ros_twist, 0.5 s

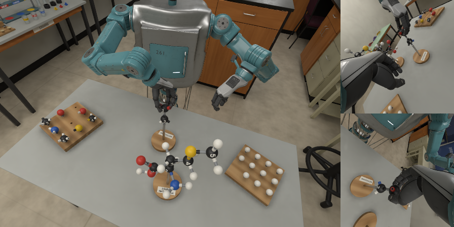R 483 23 258, 37 14 -92, -72 67 -19, 29, tips 15 24 124, 24 67 126, 7 68 125. L 437 245 255, 2 -1 -100, -69 72 -2, 17, tips 15 -31 124, 23 -63 125, 6 -63 125. Base. Camera 951 66 779, -64 -3 -77, -10 99 5

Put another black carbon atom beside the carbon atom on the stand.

right_twist: {linear: {x: 0.000, y: 0.000, z: -0.015}, angular: {x: 0.00, y: 0.00, z: 0.01}}
right_gripper: {position: 0.013}
right_thumb: {thumb_x: 0.000, thumb_y: 0.000, thumb_z: 0.000}
right_index: {index_x: 0.000, index_y: 0.000, index_z: 0.000}
right_middle: {middle_x: 0.000, middle_y: 0.000, middle_z: 0.000}
left_twist: {linear: {x: 0.000, y: 0.000, z: 0.000}, angular: {x: 0.00, y: 0.00, z: 0.00}}
left_gripper: {position: 0.017}
left_thumb: {thumb_x: 0.000, thumb_y: 0.000, thumb_z: 0.000}
left_index: {index_x: 0.000, index_y: 0.000, index_z: 0.000}
left_middle: {middle_x: 0.000, middle_y: 0.000, middle_z: 0.000}
cmd_vel: {linear: {x: 0.000, y: 0.000}, angular: {z: 0.000}}
